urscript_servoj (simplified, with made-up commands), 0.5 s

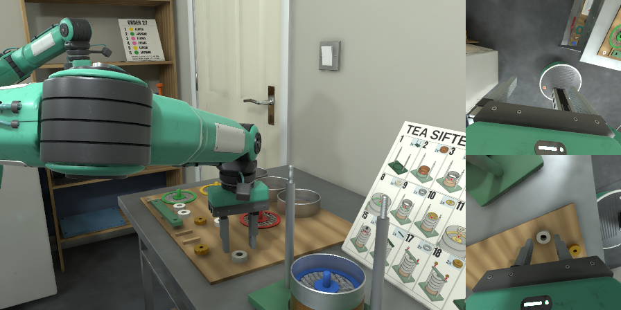R joints 108 67 -120 109 -88 75 145, 530 -398 43, 0 0 -100, -97 26 0, 44. L joints 113 69 -83 129 115 -106 64, 390 308 275, 0 0 -100, 0 -100 0, 110. Torso joints 547. Base. Camera 164 -1005 419, 49 83 -26, 86 -51 -2
right: servoj([1.8783, 1.1636, -2.0979, 1.8973, -1.5390, 1.3004, 2.5284])
right: rq_move(152)
left: servoj([1.9685, 1.2102, -1.4438, 2.2569, 2.0080, -1.8576, 1.1209])
left: rq_move(0)
set_torso([0.547])
set_base([0.000, 0.000, 0.0000])

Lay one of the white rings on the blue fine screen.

right: servoj([1.8357, 1.1566, -2.1058, 1.8894, -1.5668, 1.2575, 2.5348])
